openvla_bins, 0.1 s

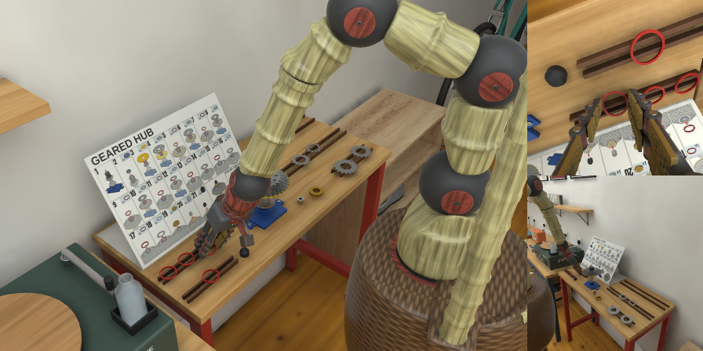R -131 172 1247, -37 57 73, -80 20 -56, 39. Base. Camera 919, -1 -80 -60

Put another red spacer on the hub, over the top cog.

130 119 127 126 125 129 55 128 128 128
